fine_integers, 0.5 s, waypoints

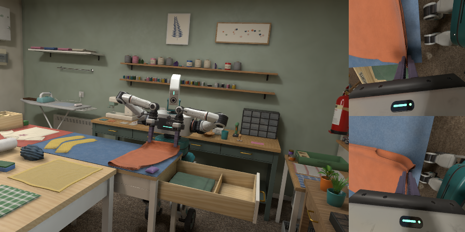R 330 -74 207, 14 -1 -99, -99 0 -14, 9. L 328 132 206, 14 1 -99, -99 -1 -14, 8. Base. Camera 1968 670 724, -93 -32 -17, -34 94 8
32989,-7389,20715,-21536,21479,-1587,861,32762,13157,20564,-21567,21343,-1469,774,0,0,0

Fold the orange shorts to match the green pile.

35190,-7396,24687,-21648,21593,-1249,466,35083,13134,24546,-21698,21466,-1280,408,0,1,2
